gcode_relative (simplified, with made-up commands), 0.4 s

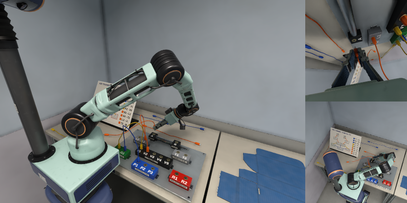R 451 -92 107, -1 71 -71, -100 -2 -1, 14. Base. Camera -251 -463 617, 80 46 -39, 51 -86 2

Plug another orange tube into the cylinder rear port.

G91 G1 X-0.2 Y-1.3 Z-5.5 A0.2 B0.0 C0.0 S6.8
